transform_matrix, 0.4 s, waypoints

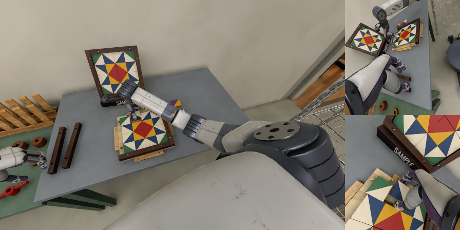R 613 -132 839, -23 7 -97, 93 -29 -24, 61, tips 15 9 124, 24 85 125, 7 85 125, -10 40 63, -22 40 56. L 480 270 961, 0 1 -100, -26 97 1, 38, tips 15 -20 125, 24 -74 125, 6 -73 125, -10 -40 66, -21 -39 59. Base. Head -35 52. Camera 112 -42 1433, 50 -35 -79, -57 -82 0
right matrix: 0.300 0.925 -0.233 0.613 0.954 -0.291 0.071 -0.132 -0.002 -0.244 -0.970 0.839; gripper: 0.061; thumb: 0.015 0.009 0.124; index: 0.024 0.085 0.125; middle: 0.007 0.085 0.125; ring: -0.010 0.040 0.063; little: -0.022 0.040 0.056
left matrix: -0.967 -0.256 -0.001 0.480 -0.256 0.967 0.007 0.270 -0.001 0.007 -1.000 0.961; gripper: 0.038; thumb: 0.015 -0.020 0.125; index: 0.024 -0.074 0.125; middle: 0.006 -0.073 0.125; ring: -0.010 -0.040 0.066; little: -0.021 -0.039 0.059
base: 0.000 0.000 0.000
head: -0.603 0.915

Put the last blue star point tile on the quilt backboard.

right matrix: 0.298 0.918 -0.263 0.592 0.954 -0.288 0.078 -0.126 -0.004 -0.274 -0.962 0.842; thumb: 0.015 0.008 0.124; ring: -0.010 0.040 0.066; little: -0.022 0.041 0.056
left little: -0.021 -0.039 0.060
head: -0.601 0.916
